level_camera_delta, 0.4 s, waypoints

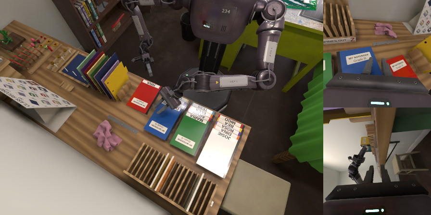R -145 944 703, 27 0 -96, 0 100 0, 20. L -86 844 396, -72 60 -35, -55 -20 81, 24. Base. Camera 950, -7 90 43, 100 8 0

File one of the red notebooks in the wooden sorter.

R500500500 L420534618522522493500 B500500500
